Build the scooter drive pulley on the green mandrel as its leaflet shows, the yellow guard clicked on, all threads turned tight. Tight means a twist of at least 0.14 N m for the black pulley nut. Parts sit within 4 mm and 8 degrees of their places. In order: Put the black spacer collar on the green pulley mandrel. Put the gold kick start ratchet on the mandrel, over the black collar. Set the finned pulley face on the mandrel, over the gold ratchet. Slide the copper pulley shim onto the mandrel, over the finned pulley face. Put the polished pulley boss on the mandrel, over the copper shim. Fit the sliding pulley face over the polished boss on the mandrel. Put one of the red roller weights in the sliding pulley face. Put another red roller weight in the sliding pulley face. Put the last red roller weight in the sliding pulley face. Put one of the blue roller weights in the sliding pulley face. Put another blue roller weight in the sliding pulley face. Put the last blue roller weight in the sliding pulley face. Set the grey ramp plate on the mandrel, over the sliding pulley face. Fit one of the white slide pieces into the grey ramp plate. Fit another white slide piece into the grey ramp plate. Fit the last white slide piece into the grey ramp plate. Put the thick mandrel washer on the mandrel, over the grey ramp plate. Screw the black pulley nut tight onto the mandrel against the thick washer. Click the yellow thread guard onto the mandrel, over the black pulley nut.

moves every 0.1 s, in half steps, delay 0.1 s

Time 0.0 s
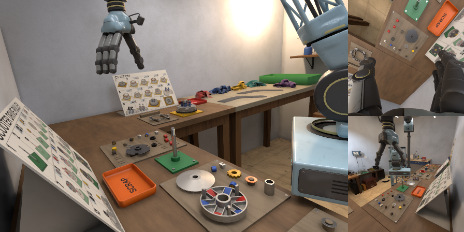C514 R450500440500600500453500412152t500408676i530590678m500590678r470590678e561417411

hold
Ri500503499r500503499
Ri500513494r500513494
Ri500520490r500520490
Ri500528483r500528483
Ri500522485r500522485
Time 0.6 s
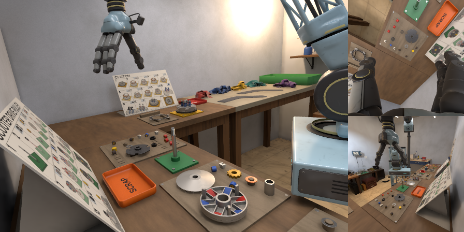C514 R450500440500600500453500412152t500408676i530610668m500590678r470610668e561417411

Ri500512491r500512491
Ri500506495r500506495
Ri500503497r500503497
hold
R511502507t500504500m500497500
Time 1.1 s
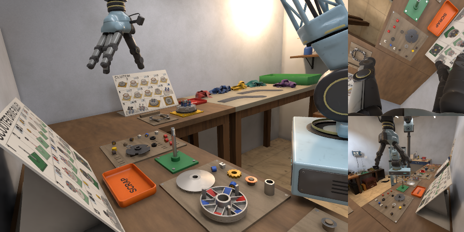C514 R450500440500600500453500412152t500407676i530623659m500590678r470623659e561417411

R530504515500502500500t500507500m500493500
R555504528500504500500t500510500m500490500
R577506542500506500500t500510499m500490499
R594510550500508500500t500510499m500490499
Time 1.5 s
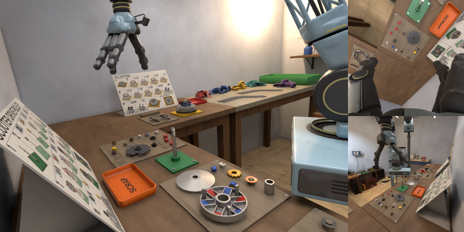C514 R458501444500600500451500413142t500416676i530621660m500581679r470621660e569413409

R603512555500508500500t500508500m500490500
R605512555500508500500t500507500m500490500
R605512557500510498500t500506500m500489500
R605512555500510498500t500507500m500489500
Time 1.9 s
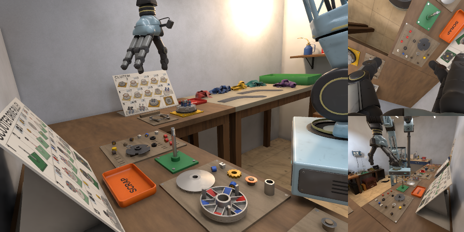C514 R479504456499600500446500416119t500426676i530621660m500568678r470621660e582409404

R605510557500508498500t500507500m500488500
R605510557500508498500t500508499m500488500
R605512555500508498500t500508499m500488500
R603512553502508498500t500509499m500489497
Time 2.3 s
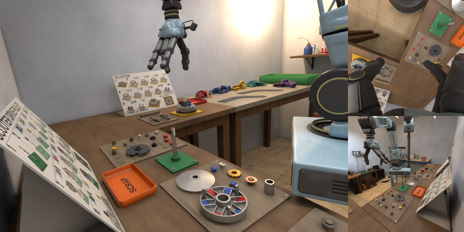C514 R502507468500600500441499419097t500434676i530621660m500554678r470621660e591407399

R596510549502508500500t500509500m500489492
R577508542500506500500t500509500m500489487
R556506530500504498500t500510500m500490485
R530504517t500510500m500490490
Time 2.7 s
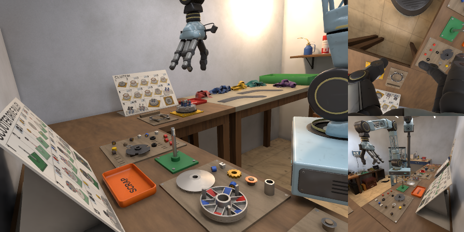C514 R520509478499600500437499422072t500443676i530621660m500539668r470621660e595406396

R513502505502502498500t500510495m500496495
Rt500511490m500496499
Rt500511485
Rt500510486m500497500
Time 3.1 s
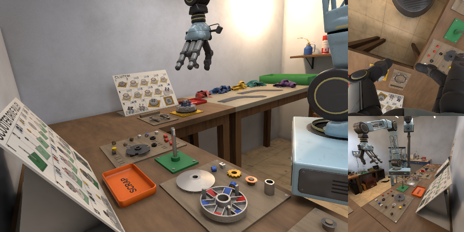C514 R523509479500600500436500423051t500457669i530621660m500532660r470621660e596406396

Rt500509491 B500500501
Rt500505501i500502498m500491496r500502498 B500500504
Rt500495504i500504497m500499500r500504497 B500500509
Rt500498500m500502501 B500500514
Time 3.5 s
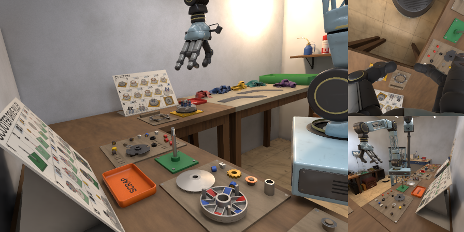C514 R522509478500600500437500422036t500467659i530621661m500526658r470621661e596406396

Rt500501498m500504502 B500500519
Rt500504497 B500500523
R498500500 B500500527
Rt500503499 B500500532
